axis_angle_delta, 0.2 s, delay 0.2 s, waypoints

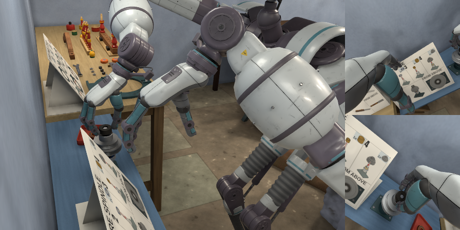R 695 -11 196, -1 -2 -100, 100 8 -1, 39, tips 22 29 154, 34 88 154, 9 88 155. L 628 297 334, 0 0 -100, -100 0 0, 119, tips 22 14 152, 30 -130 154, 6 -130 154. Base. Camera 841 833 703, -36 -80 -48, -92 39 4

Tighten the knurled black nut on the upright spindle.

right position: 0.0 0.1 0.0; rotation: 0.04 0.01 1.00 33.0; gripper: 1.7; thumb: 0.1 2.0 -0.5; index: -0.1 -1.0 -0.2; middle: 0.0 -0.9 -0.3
left position: 0.1 0.0 -0.1; rotation: -0.75 0.43 0.50 0.2
base: 0.0 0.0 0.0
